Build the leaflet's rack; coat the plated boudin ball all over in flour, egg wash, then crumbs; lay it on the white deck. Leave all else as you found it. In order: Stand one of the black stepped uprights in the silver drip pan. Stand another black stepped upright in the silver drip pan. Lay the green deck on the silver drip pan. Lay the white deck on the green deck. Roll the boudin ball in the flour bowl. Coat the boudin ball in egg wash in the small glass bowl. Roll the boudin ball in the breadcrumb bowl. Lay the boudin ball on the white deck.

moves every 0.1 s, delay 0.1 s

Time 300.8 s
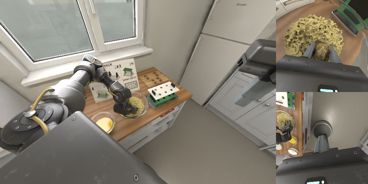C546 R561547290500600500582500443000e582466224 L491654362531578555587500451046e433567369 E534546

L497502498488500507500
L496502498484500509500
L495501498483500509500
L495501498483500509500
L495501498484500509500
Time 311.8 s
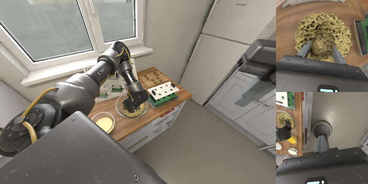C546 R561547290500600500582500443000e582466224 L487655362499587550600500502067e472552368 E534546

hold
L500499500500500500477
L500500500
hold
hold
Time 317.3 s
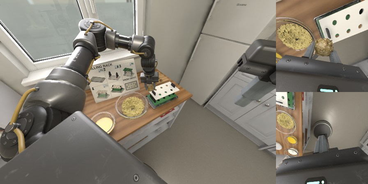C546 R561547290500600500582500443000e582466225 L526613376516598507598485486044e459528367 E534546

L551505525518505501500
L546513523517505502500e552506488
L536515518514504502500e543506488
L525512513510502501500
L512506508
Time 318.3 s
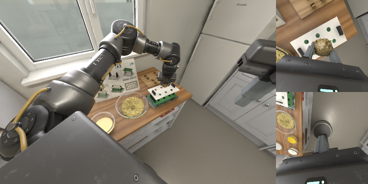C546 R561547290500600500582500443000e582466224 L550618388516593534596493474044e483530361 E534546

L503519509
L503524511
L503521509
L502517505
L501512501
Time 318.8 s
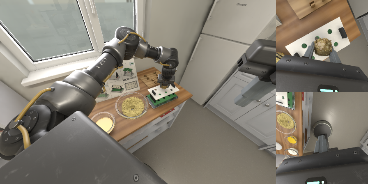C546 R561547290500600500582500443000e582466224 L551627392515593534596493474044e485538361 E534546

L500506500
hold
hold
hold
L500500499500500500524
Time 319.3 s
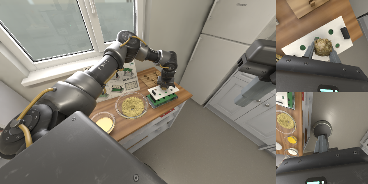C546 R561547290500600500582500443000e582466225 L551629393516593534596493474044e486539362 E534546

hold
hold
hold
hold
hold
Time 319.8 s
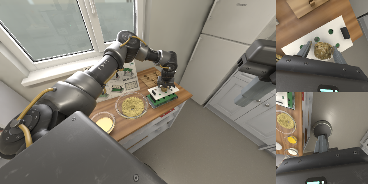C546 R561547290500600500582500443000e582466225 L551629392516593534596493474068e486539362 E534546

L499494498500500500508
L498485495
L496476492500499500511
L495470489
L494467487500500500515
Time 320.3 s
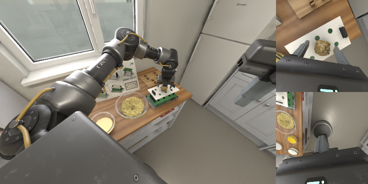C546 R561547290500600500582500443000e582466224 L551624391516593534596493474087e484536362 E534546

L494463486
L494466488500500500509
L496473490e496479495
L498483494
L499493497
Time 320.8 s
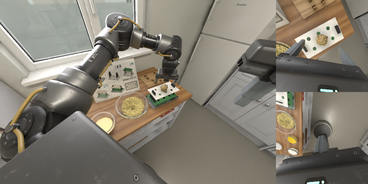C546 R561547290500600500582500443000e582466225 L548608385516593534596493474110e480524360 E534546

hold
hold
hold
R500500500500500500540
R500500499500500500540
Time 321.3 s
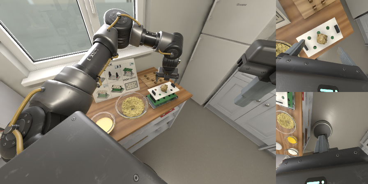C546 R561547290500600500582500443000e582466225 L548606384516593534596493474110e479523360 E534546

R500500500500500500540
R500500500500500500540
R500500500500500500540
R500500500500500500540
R500499500500500500540
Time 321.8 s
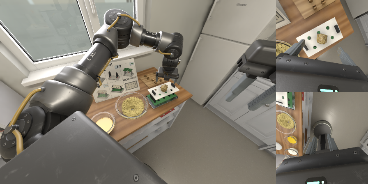C546 R561547290500600500582500443042e582466225 L548606384516593534596493474110e479523360 E534546

R500500500500500500540
R500500499500500500539
hold
hold
hold
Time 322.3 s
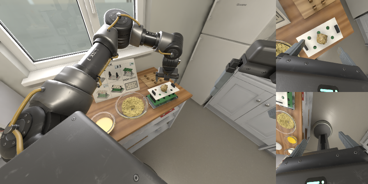C546 R561547290500600500582500443110e582466225 L548606384516593534596493474110e479523360 E534546

hold
hold
hold
hold
hold
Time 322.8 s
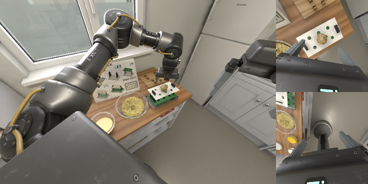C546 R561547290500600500582500443110e582466225 L548606384516593534596493474110e479523360 E534546

hold
hold
hold
hold
hold
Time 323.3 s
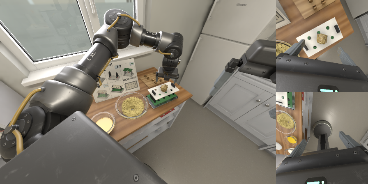C546 R561547290500600500582500443110e582466225 L548606384516593534596493474110e479523360 E534546

hold
hold
hold
hold
hold
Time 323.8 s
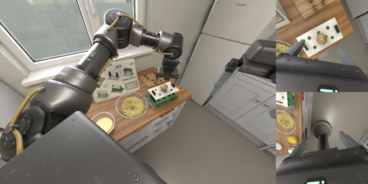C546 R561547290500600500582500443110e582466225 L548606384516593534596493474110e479523360 E534546

done
